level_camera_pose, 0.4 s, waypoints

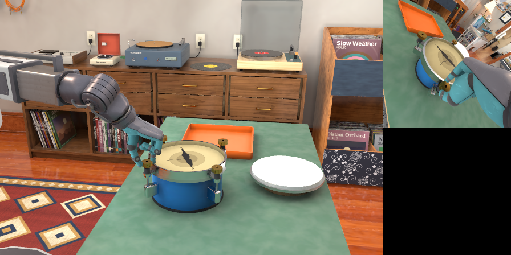R -116 450 963, 0 100 -1, 89 0 47, 5, tips 15 28 122, 16 64 122, 7 32 72, -8 29 66, -16 31 57. Base. Camera 592, 0 35 94, 100 0 0
R471613491500600499589500547005t500500500i500500500m500500500r500500500l500500500 B500500500

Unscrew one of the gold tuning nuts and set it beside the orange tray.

R471611491500600501571500571000t501515495i502488497m500501498r500500498l501500500
